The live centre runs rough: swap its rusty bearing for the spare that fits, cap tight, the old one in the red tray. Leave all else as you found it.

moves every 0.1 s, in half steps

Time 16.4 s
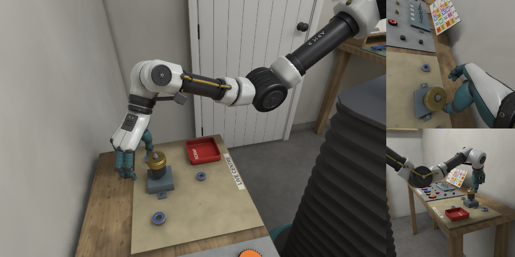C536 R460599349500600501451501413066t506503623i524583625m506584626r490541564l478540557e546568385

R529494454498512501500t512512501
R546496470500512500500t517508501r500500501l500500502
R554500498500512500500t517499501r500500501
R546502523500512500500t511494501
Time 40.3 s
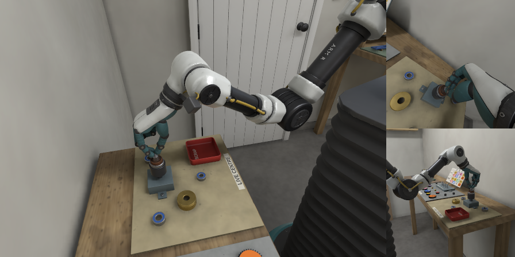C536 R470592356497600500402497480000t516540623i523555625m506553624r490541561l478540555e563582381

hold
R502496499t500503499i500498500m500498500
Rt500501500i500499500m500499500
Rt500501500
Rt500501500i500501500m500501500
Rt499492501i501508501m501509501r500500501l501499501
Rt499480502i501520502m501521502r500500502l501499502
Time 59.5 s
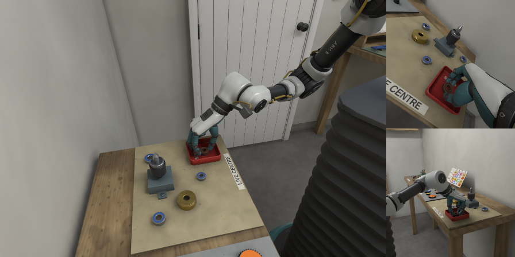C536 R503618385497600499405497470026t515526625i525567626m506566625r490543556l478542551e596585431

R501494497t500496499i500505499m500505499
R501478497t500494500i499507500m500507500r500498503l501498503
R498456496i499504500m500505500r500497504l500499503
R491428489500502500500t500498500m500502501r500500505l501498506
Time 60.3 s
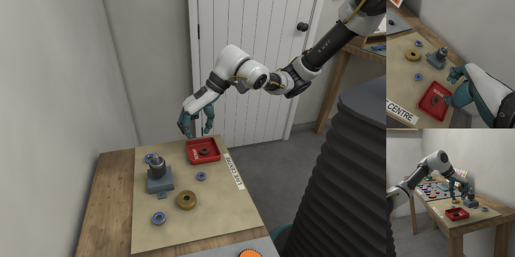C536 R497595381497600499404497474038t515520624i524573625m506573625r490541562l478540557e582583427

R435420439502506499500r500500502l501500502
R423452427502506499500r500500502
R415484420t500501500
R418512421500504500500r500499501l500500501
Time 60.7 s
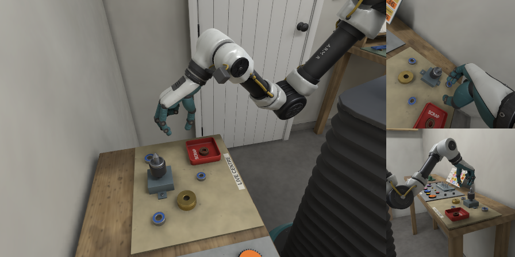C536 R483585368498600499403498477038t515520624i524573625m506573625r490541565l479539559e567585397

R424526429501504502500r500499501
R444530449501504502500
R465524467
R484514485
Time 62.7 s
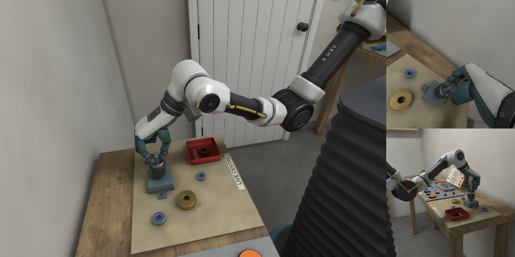C536 R470597356497600500402497479009t515532624i524556626m506556626r490540566l479539560e564583382

Rt500502499i499498499m500499499
Rt501509498i499497499m500497498r500500499l500500499
Rt501515496i499496498m500496497r500500497l501500497
Rt501516495i498494497m500494497
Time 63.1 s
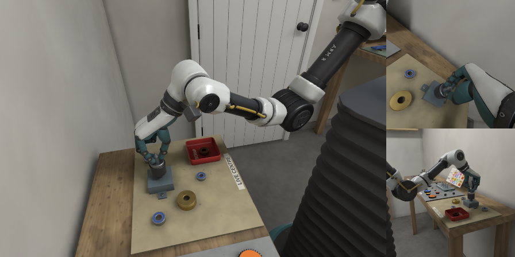C536 R470597356497600500402497479007t515533624i524555626m506555625r490540565l479539558e564583382

Ri498492497m500492497r500500497l501500497
Rt501514496r500500497
Rl500500498
Rm499492496r500500497l500500498
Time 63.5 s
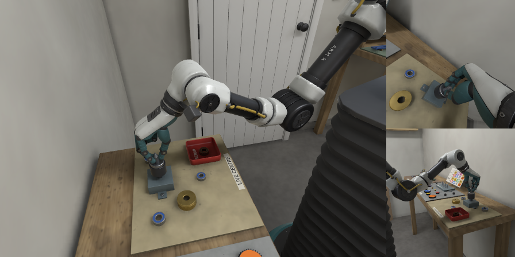C536 R470597356497600500402497479006t515534624i524555626m507555626r490540561l479540555e564583382

hold
R502488499r500501497l500501498
R502472499
R504454494
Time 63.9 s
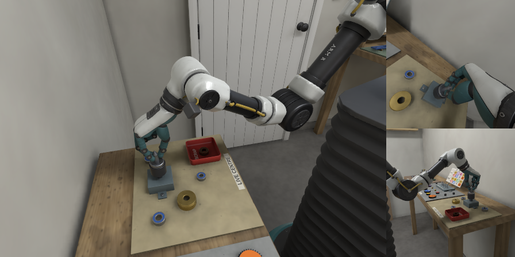C536 R470594356497600500402497479006t515534624i524555626m506555626r490541558l479541553e563582381

R504444485r500501498l500501498
R507452457500496500500
R508474422500494500500
R512504396500492500500r499502499
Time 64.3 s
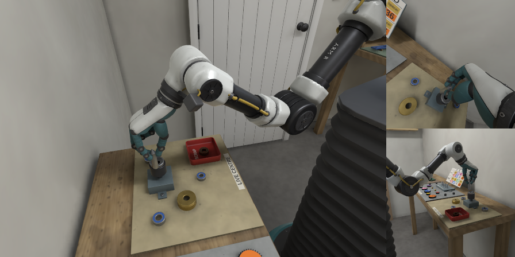C536 R471588346497600499403497477006t515534624i524554626m506555625r490542556l478541551e561579373

R512528387500492500500
R513550402500492500500
R509570423498492501500
R506572451499494503500
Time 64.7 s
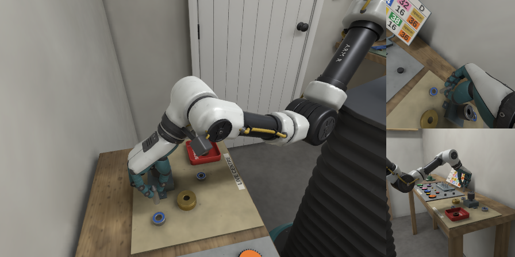C536 R472599328498600499404498472006t515534624i524554626m506555625r490543556l478541551e567578360

R506558475
R504534489500498500500
R503514497500498500500
hold
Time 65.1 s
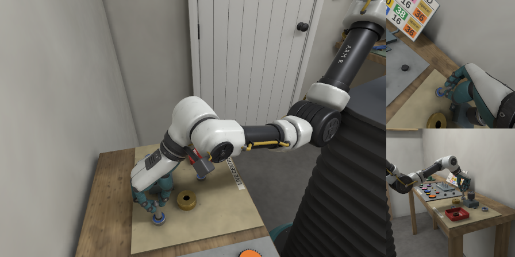C536 R472606326497600499405497470006t515534624i524554626m506555625r490543556l478541551e569579359

R504496498
R504496498
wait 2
R500498500
R498500501
R498502501
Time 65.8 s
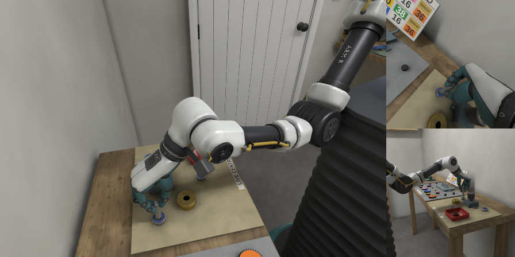C536 R472606326497600499405497470006t515534624i524554626m506555625r490543556l478541551e569579360

R500504500
R502506499
R504508498
R504506500t500514495
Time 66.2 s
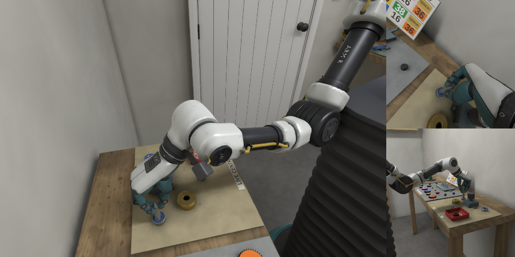C536 R472608326497600499405497470006t515534624i524554626m506555625r490543556l478541551e569579360

R504506498
R502506499
R502508499
R503506501
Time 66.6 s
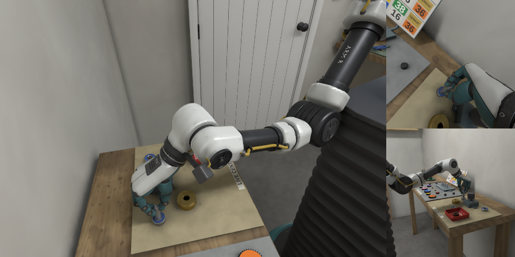C536 R472610326497600499405497470006t515534624i524554626m506555625r490543556l478541551e569580360

hold
hold
hold
R502482499
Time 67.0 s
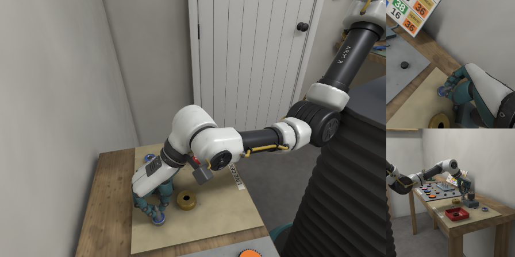C536 R472611326497600499405497470006t515534624i524554626m506555625r490543556l478541551e569580360

R503464503
R502442519500504500500
R500432539500506500500
R496424559500506500500
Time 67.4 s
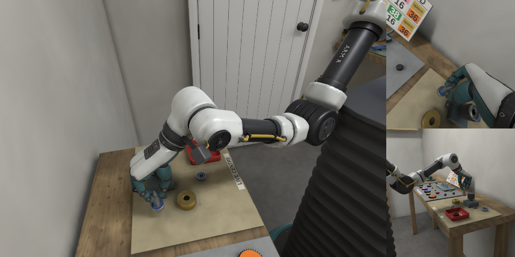C536 R472601331497600499404497473006t515534624i524554626m506555625r490543556l478541551e568579361

R497422570500506500500
R497422576500508500500
R498430578500508500500
R497448580500506500500
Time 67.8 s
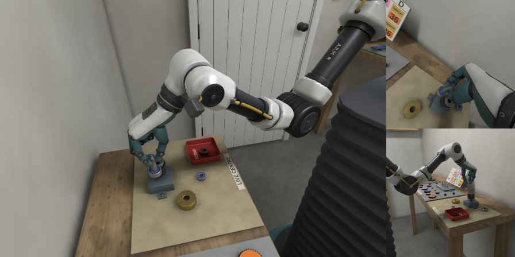C536 R470587346497600499403497477006t515534624i524554626m506555625r490543556l478541551e562579370

R497472576500506500500
R500498553
R502512528
R503512507
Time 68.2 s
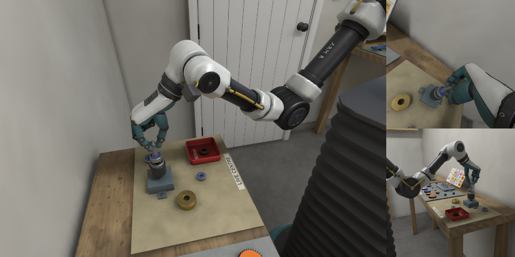C536 R470587356497600499402497480006t515534624i524554626m506555625r490543556l478541551e560580380

hold
hold
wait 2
R502496499
R502500499
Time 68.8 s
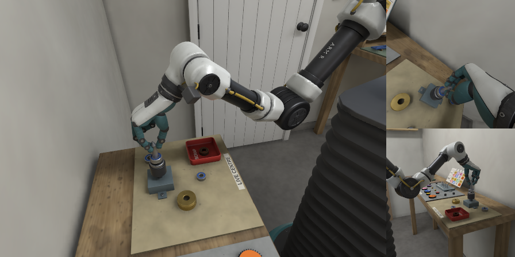C536 R470588356497600499402497480006t515534624i524554626m506555625r490543556l478541551e561580381

R504502498
R504506498
R504506498
R504506498
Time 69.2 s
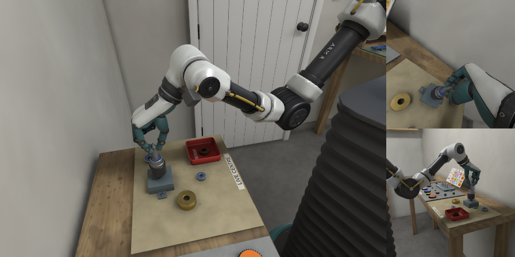C536 R470589356497600499402497480006t515534624i524554626m506555625r490543556l478541551e561581381

R504506498
R502508499
R502508499
R502508499
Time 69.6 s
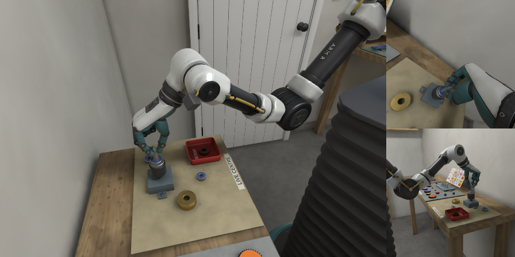C536 R470591355497600499402497480006t515534624i524554626m506555625r490543556l478541551e562581381

R502508499
R504510498
R504510498
R504508498
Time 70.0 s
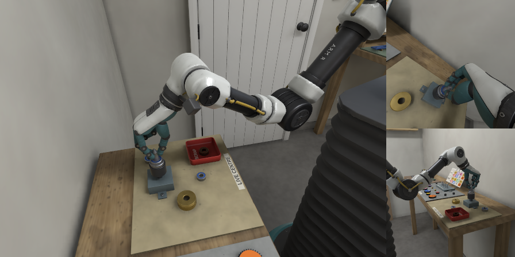C536 R470594355497600499402497480006t515534624i524554626m506555625r490543556l478541551e563582381

R502506499
R502508499
R502506499
hold
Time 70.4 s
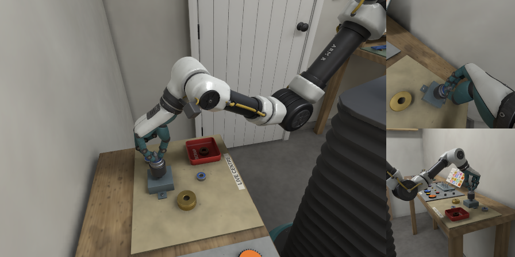C536 R470596356497600499402497480006t515533624i524554626m506555625r490543556l478541551e564582382

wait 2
Rt500507498i499497499m500497499
Rt500501500i500500501m500499500
Rt500498500i500502500m500502500
R504494498t500496500i500504500m500504500
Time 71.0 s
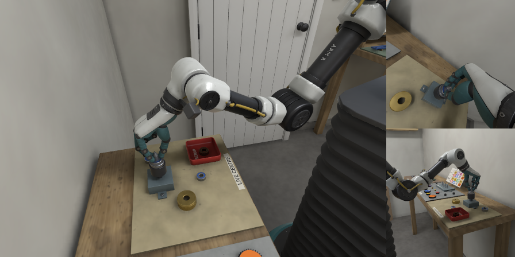C536 R470596355497600499402497480010t515531624i524556626m506556626r490543556l478541551e564583382

R504480498t500490500i500516500m500513500r500499502l500499501
R506468495t500478500i500525499m500526499r501497503l501497503
R523476478502494499500t500472500i499530499m500530499r500498506l501498505
R545502460501486497500t500482499r500499504
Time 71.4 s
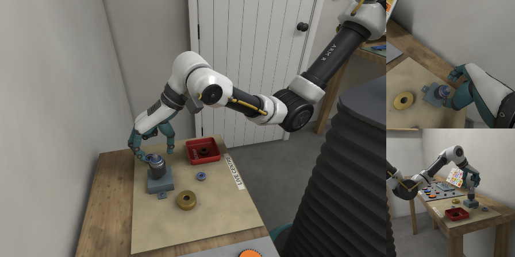C536 R472592353497600499403497477063t515507625i524585626m506585625r490540560l479539555e563582380

R560534444501482497500i500510500m500510500l500500502
R566556442501482497500t500499500r500500502l500501503
R560562444501482497500
R556560448501484497500r500500502
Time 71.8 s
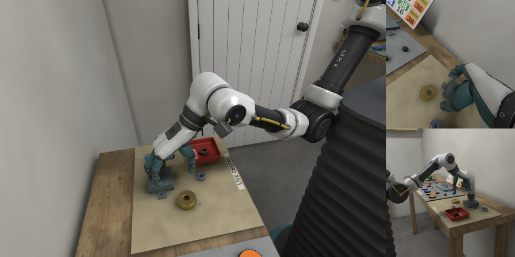C536 R484603342499600500406499465072t515503624i524590626m506591625r490540563l478540558e574587373

R542546461499488498500r500500502l500500501
R529530476500492500500r500500502
R514512487r500500502
R508504494l501499501
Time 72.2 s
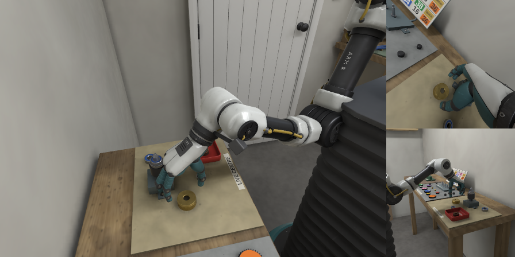C536 R489609338499600500408499461072t515503625i524590626m506591625r490540565l478540559e581589369

hold
hold
hold
R504520498t500504500i500496500m500495500
R504544498
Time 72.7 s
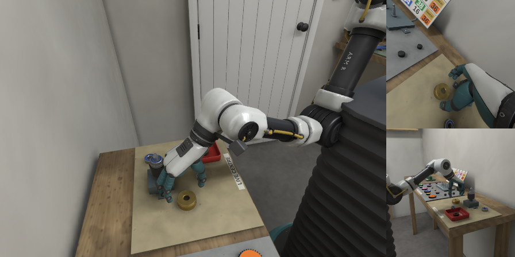C536 R489610338499600500408499461070t515504625i524589626m506590625r490540566l479539560e582589369

R504552500t500504500m500495500
R503540501500500500500t500504500i500496500m500495500
R502520499t500504500i500496500m500495500
Rt500504500i500496500m500495500
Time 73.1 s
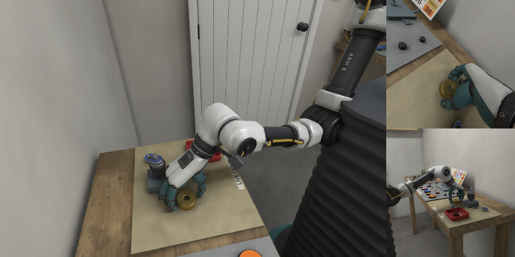C536 R489619338500600500408500461059t515509625i524584626m506582625r490540566l479539560e584590371

Rt500504500i500496500m500495500
Rt500504500i500495500m500495500
Rt500504500i500495500m500495500
Rt500504500i500495500m500495500
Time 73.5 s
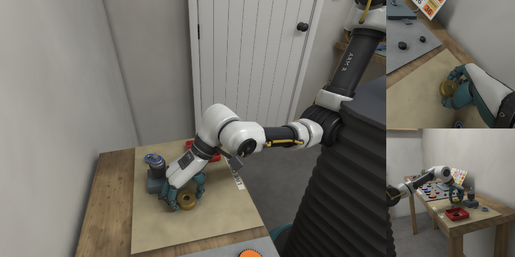C536 R489619338500600500408500461049t515514625i524578626m506577626r490540566l479539560e584590371

Rt500504500i500494500m500499500
Rt500499500i500494500
Rt500501500i500499500m500498500
Rt501515498i499494499m500492498r500500499l500500499
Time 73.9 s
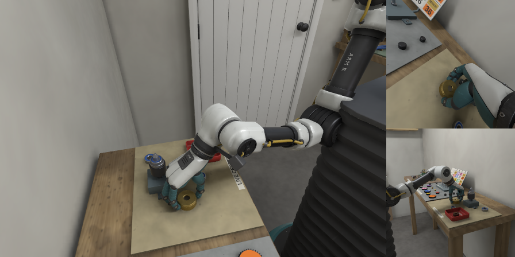C536 R489619338500600500408500461046t515514625i524575626m506575626r490540566l479539560e584590371

Rt502529494i498488497m500486496r500500497l500500497
Rt503537489i498483495m500483494l501500497
R502480499i498483495r500500497
R501460502500502500500t503537488i498481495m499481493r500500497l501501497
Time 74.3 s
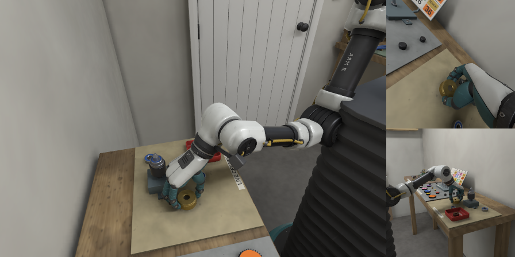C536 R489618338500600500408500461042t515517624i524574625m506575625r490540562l479539556e584590371

R491432509500506500500t503536489
R481412517500510500500r500500497l500500498
R472398526500512500500r500500497l500500498
R467394533500514500500
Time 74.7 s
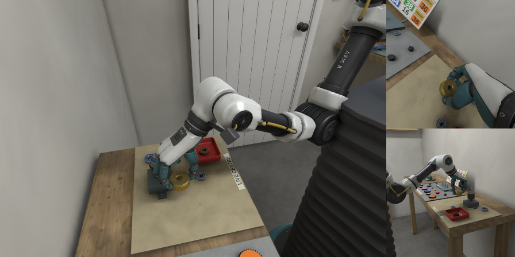C536 R485601342500600500406500467042t515517625i524574625m505574625r490540559l479540553e578587370

R459400541500514500500
R453410546500514500500r500501498l500501499
R445436553500514500500
R443466554502512499500
